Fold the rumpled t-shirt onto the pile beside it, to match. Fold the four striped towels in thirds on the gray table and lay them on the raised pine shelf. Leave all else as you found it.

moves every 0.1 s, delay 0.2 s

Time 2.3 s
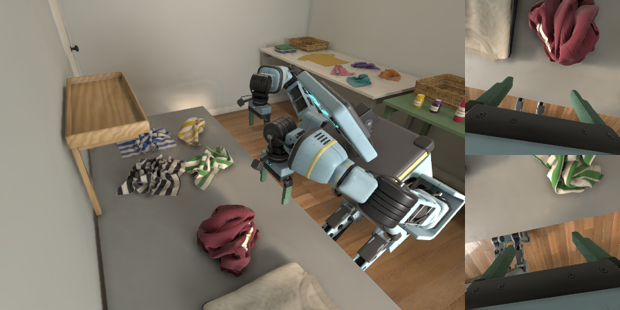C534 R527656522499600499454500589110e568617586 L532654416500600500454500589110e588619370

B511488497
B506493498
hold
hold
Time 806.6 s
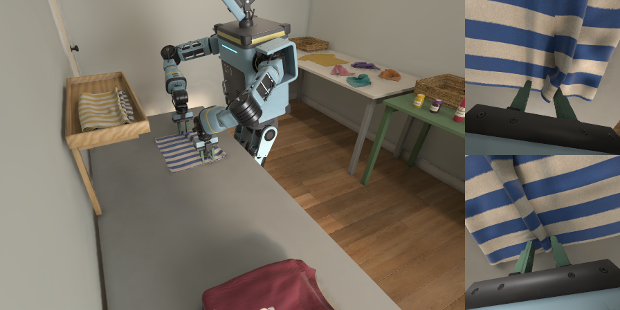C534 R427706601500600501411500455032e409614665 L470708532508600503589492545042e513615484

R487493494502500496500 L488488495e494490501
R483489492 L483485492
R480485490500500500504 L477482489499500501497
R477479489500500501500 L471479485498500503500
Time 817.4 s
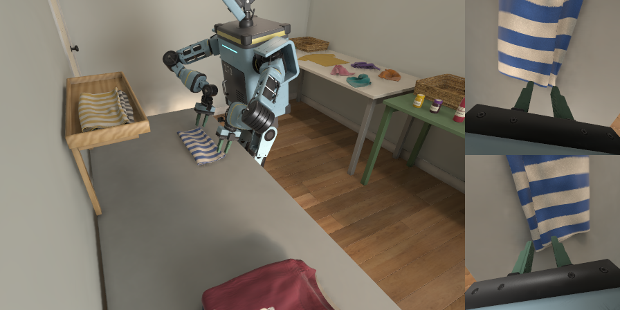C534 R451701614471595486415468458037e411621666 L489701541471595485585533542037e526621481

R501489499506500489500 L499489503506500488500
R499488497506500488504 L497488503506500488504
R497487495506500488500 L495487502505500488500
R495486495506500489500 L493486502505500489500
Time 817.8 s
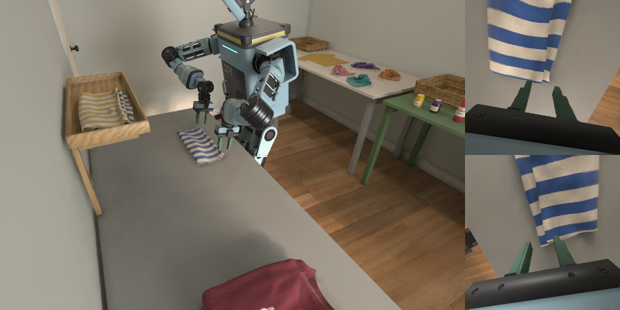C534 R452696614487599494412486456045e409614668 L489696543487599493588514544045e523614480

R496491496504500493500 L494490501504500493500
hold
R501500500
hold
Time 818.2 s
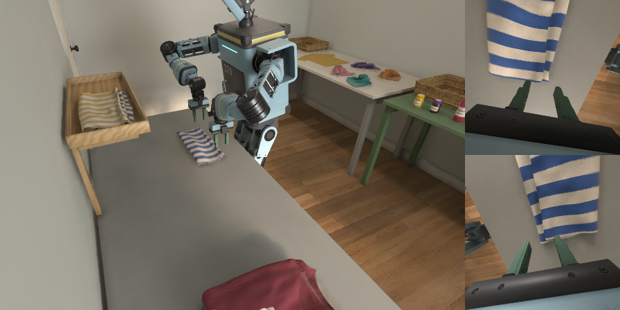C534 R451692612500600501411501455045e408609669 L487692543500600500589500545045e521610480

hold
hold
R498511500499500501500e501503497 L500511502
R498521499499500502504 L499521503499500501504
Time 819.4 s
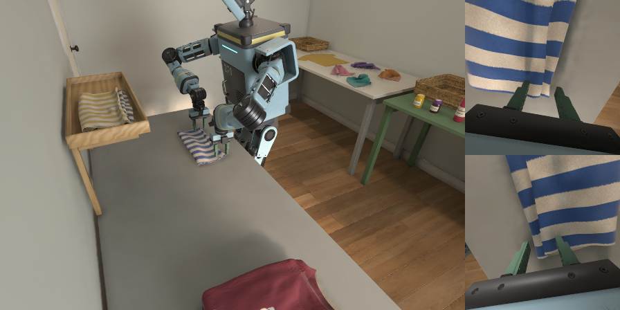C534 R450709612497600498411497455049e410619667 L487709544497600498589503545049e518620483

hold
hold
R499502500500500500494 L499502499501500499494
R499503499500500500487 L498503499501500499488
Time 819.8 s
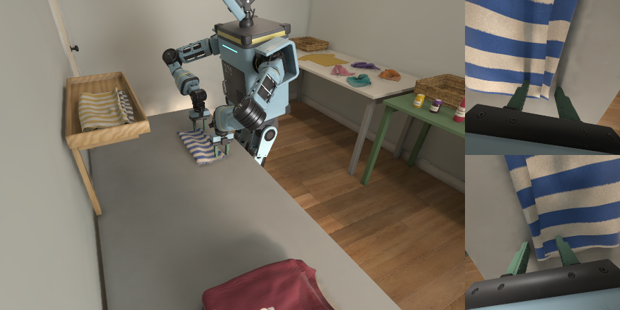C534 R450709612497600498411496455049e410619667 L487709544497600498589504545049e518621484

R499503499 L498503499
R499503500501500499490 L499503499500500500490
R498503499501500499490 L498503499500500500490
R498503500500500499496 L499503499501500499495
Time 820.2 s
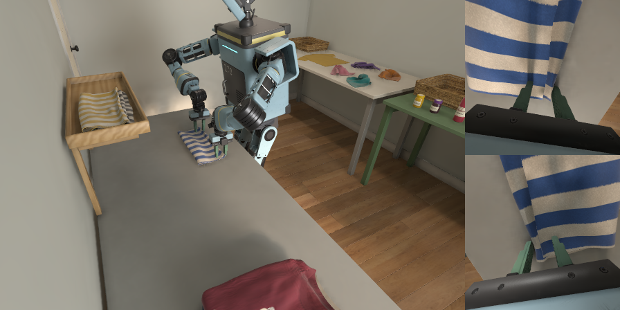C534 R449709611496600498411495455027e410619667 L486709544496600498589504545028e518620484

R497503499 L498503498
R497503499500501499492 L497503497500500499490
R497503499 L497503497500500500490
R497503500501500499494 L498504497500500500495
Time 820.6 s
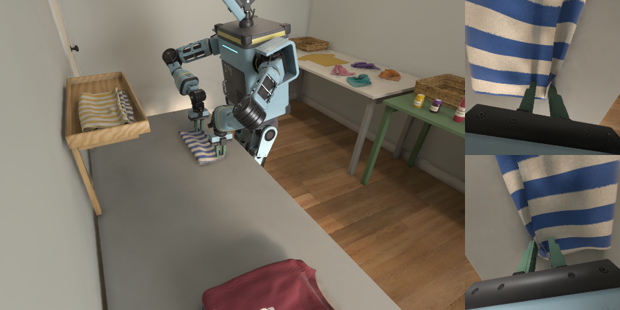C534 R448709611496600498411495455016e410619667 L485709544497600498589504544016e517620484

R496503500 L498504497
R497503500501500500495 L498503497500499499495
R496504500
L499504497
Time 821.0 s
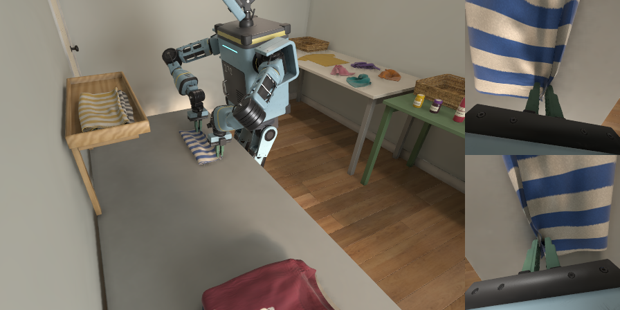C534 R448709610497600498411496455005e410619666 L484709544496600499589504545007e517620484

L499504497
R497504501
L499504497
hold
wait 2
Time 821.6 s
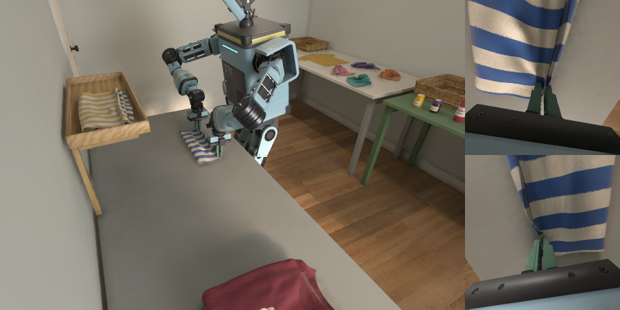C534 R448709610497600498411497454005e410619666 L483709543497600499589504545007e517620484

hold
hold
hold
hold
hold
hold
hold
hold
R497504501
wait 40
R497495501 L499495496
R496486500500501501500 L498486495499500500500
R496480499 L496480496
R497477499500501501500 L495477497499501500495
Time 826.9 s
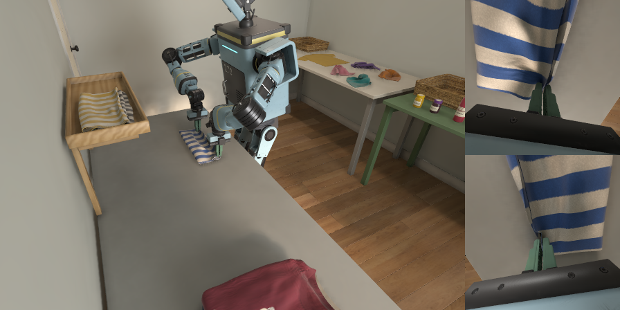C534 R447706610497600498411496455004e410617667 L483706542497600499589504545004e518618483

R497475499e496481500 L495475497499501500500e498483497
R496475498500500501500 L495475496499500501500e499482497
R494473497499500502500 L494473495498500502500
R493471496499500503500 L492471495498500503500
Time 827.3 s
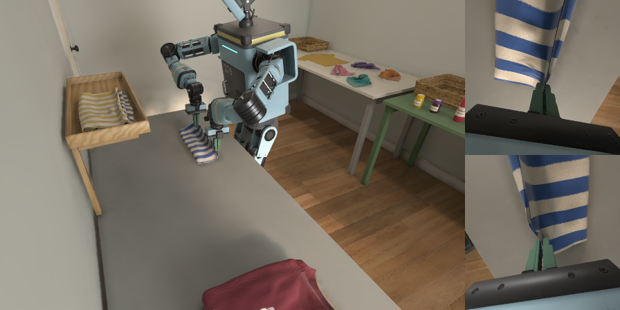C534 R445695609495600498411495456004e408609668 L481696541495600497589505544003e518611481

R491470496499500504500 L491469495498500503500
R489468495498500504500 L490468495498500503500
R488467495498500503500 L488467494498500503500
R488467494499500503500 L488466494498500503500
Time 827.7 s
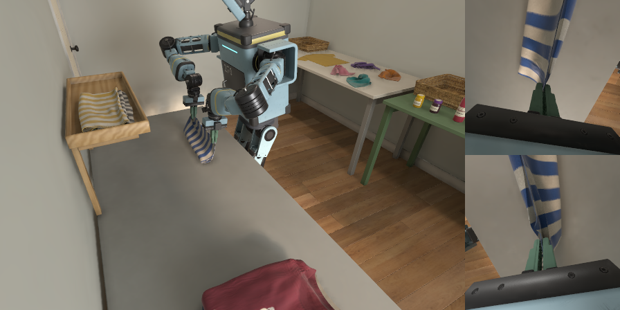C534 R442682607490599495411489456004e407601670 L477682539491599494589511544003e519604479

R487466494499500504495 L488466494498500504500
R487466493499500504500e501475502 L489467493498500504500
R487467494498500505500e502475502 L488467493498500505500
R487467493497500506500 L488467493497500505500
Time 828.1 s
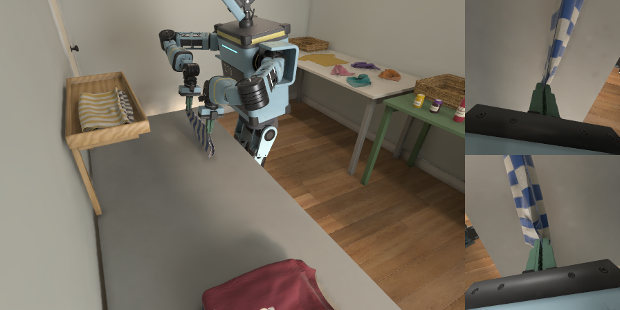C534 R436667605485599493412483456003e407591672 L472667536485599492588517544003e521596478

R487467494497500506500 L488467494497500506500e503480500
R487467494497500506500 L487466494497500506500
R487467494497500507500 L487466493497500506500
R486466493497500507500 L487466493497500507500
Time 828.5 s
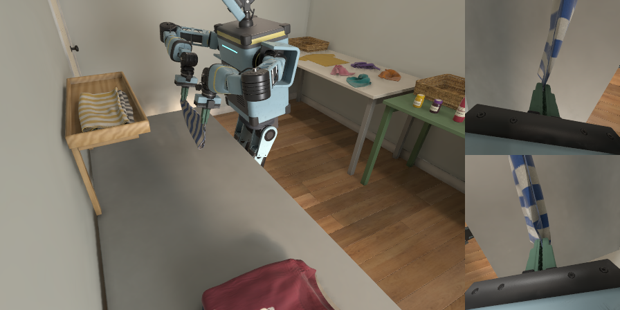C534 R431652602477596488414474457003e408582674 L466652534477597488587526543003e523588478

R486465493497501507500 L487466493496500507500
R486464493497501506500e506478503 L486464493496500506500
R485463493497500507500 L485462493497500506500
R484462492497500507500 L485462492497499507500e504481504
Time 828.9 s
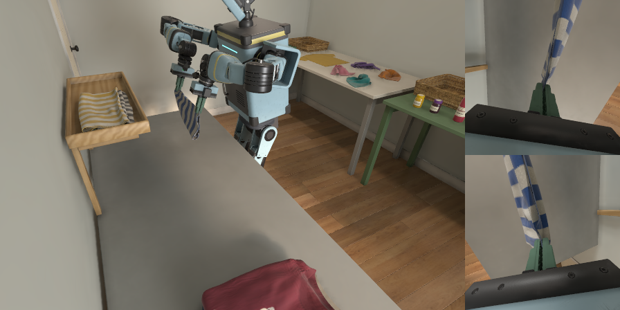C534 R425637599467593484416463459003e410573676 L461637531468593483584536541003e524581479

R484460492497500507500 L485460492496499507500
R484459492497500507500 L484459492496500507500
R484460492497500507500 L484460492497500507500
R483459491497500508500 L483459491497500507500
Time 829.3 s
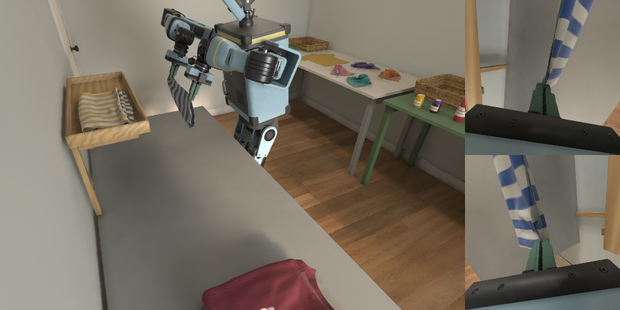C534 R419620595459589479421454461003e413565678 L454620527459589478579546540003e526574480

R484460491497500507500 L484460492496500507500
R484461492496501507500e508484501 L484461492496500507500e501484505
R484462492496501507500e508484501 L484462492496500507500
R485464492497500507500 L485463493497500507500
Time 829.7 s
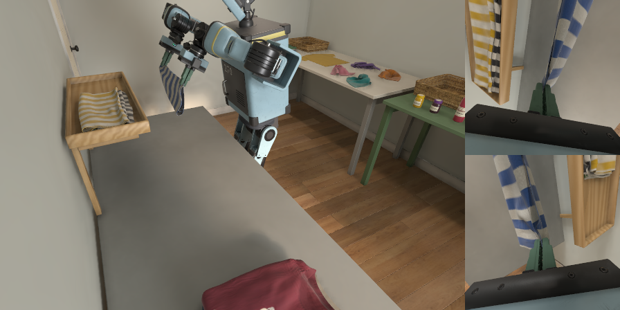C534 R412602592450583475426444464003e416559678 L447602524450583474574556537003e526568482

R485465492497500507500 L485465493497500507500
R485465492497500507500 L485465492497500507500
R485466492497500507500 L485466492497500507500
R485466492497500507500 L485466493497500507500
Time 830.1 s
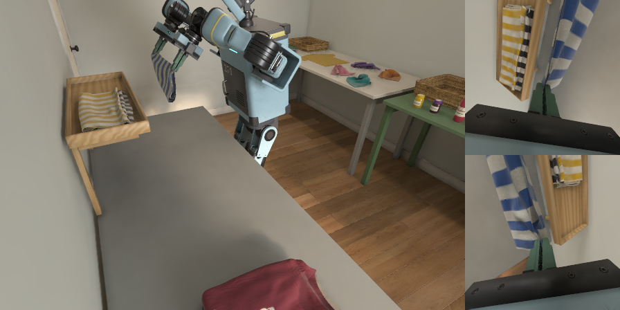C534 R406587588442576471432435466003e419554678 L441587520443576470568564534003e525563484

R485467492497500507500e506490498 L485467494496500506500e497488507
R486468493496500507500e507489498 L485468493496500506500e498488507
R486469493496500507500 L485469493497500507500
R486472493497500506500 L487472493497500507500
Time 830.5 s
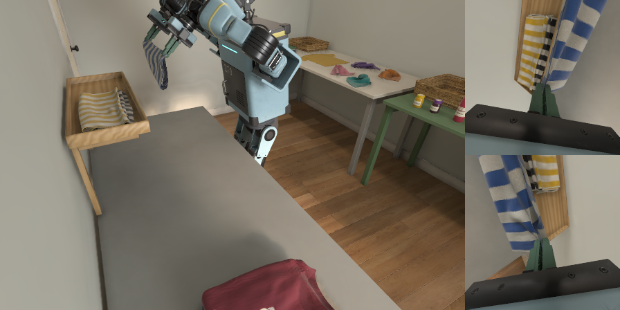C534 R400572585435569468438427470003e421549677 L435572517436569467562572531003e524558487

R491482495 L492482496
L497494499
R500500500
hold
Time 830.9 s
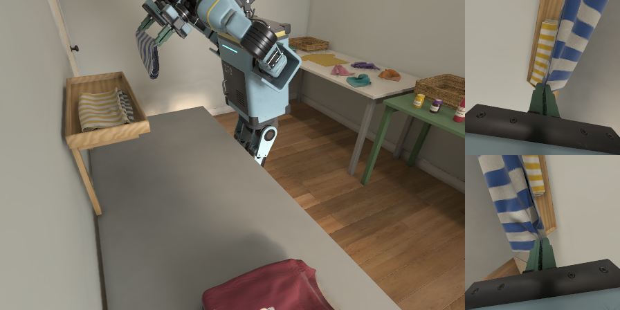C534 R396564583432565466442424471003e422548675 L431565515432565465558576529003e523556488

hold
hold
hold
B500502500
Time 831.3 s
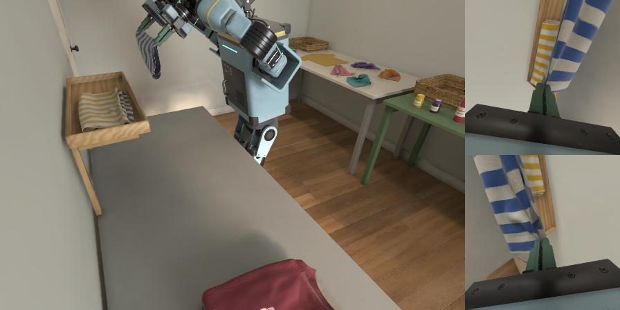C534 R396564583432564466442424472003e422548675 L431565515432565465558576529003e523556488

B500507500
R500500499500500501500 B500513500
B500520500
B500525500
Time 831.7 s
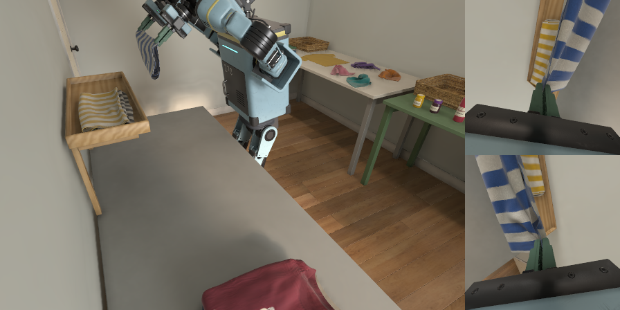C534 R397565582431564466442423472003e424548673 L432565514432565465558576529003e524556486

B500530500
B500533500
B500534500
B500534500
